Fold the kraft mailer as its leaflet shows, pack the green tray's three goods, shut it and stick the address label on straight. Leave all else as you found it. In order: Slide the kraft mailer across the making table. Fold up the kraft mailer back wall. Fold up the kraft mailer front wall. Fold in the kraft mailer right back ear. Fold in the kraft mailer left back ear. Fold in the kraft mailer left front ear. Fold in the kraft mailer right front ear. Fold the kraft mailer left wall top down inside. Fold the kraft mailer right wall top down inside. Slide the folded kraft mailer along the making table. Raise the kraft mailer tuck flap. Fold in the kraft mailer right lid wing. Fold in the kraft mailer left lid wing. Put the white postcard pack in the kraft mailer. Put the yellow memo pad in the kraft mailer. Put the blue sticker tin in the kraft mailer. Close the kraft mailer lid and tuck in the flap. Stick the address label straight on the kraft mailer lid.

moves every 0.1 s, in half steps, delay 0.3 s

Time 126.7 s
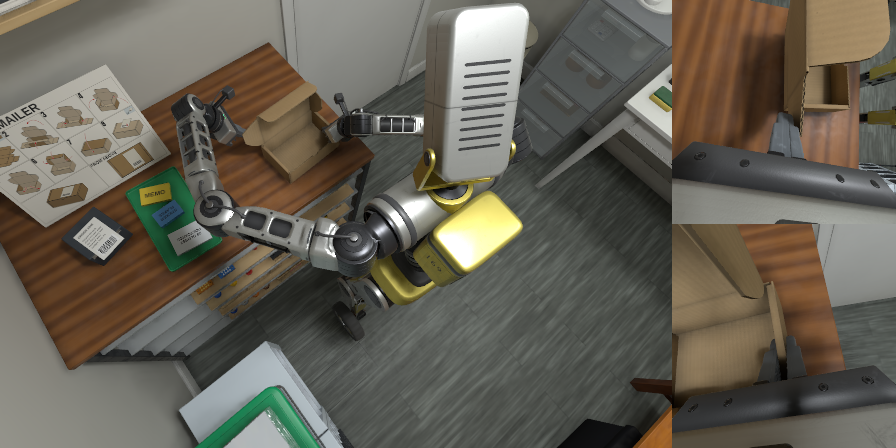C570 R507756429456577547573500569009e601729415 L448730403545585528555500416000e450682320

R502506501 L544502488516464482500e496506418
L548502499518464482500
L550504509519464484500
L550502519519462487500
L543502526520464488500
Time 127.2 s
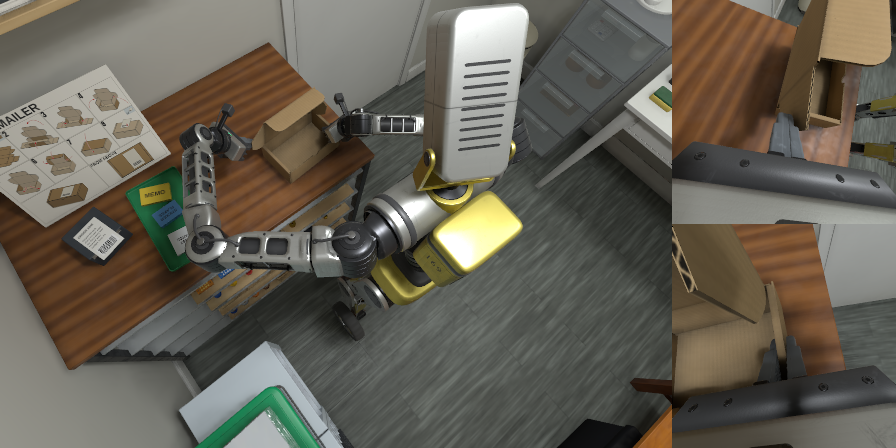C570 R507756429455577546572501569009e601729415 L454732397543575549575500434000e447685300

L538502530521466491500
L532502530518470494500
L528500532515474495500
L521498534515476495500
L511498536517478496500
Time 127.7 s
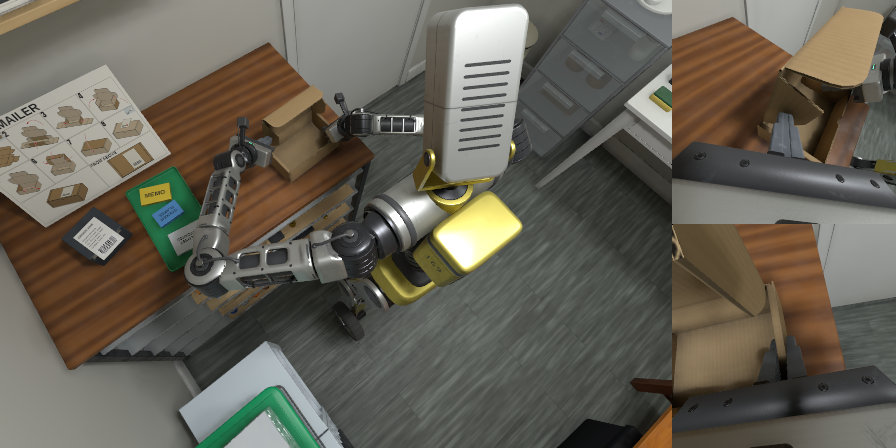C570 R507756429455577546573501569009e601729415 L466732401529560575593500464000e448686289

L502500538517476496500e517568511
L491500542513478498500e521576515
L479502540508484499500
L482500527506490500500
L491500511
